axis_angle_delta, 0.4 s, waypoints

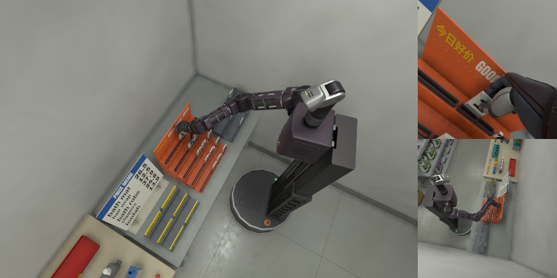R 626 7 291, 15 -3 -99, 97 -19 16, 1, tips 13 31 104, 20 45 105, 5 44 105, -8 35 47, -18 35 43. Base. Camera 278 558 1483, 14 -42 -90, -95 -30 -1

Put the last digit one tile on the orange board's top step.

position: 0.2 0.0 -0.6; rotation: -0.17 0.54 0.82 3.3; gripper: 0.0; thumb: 0.1 0.8 -0.3; index: -0.1 -0.4 -0.1; middle: 0.0 -0.4 -0.2; ring: 0.0 0.0 0.0; little: 0.0 0.0 0.0
base: 0.0 0.0 0.0
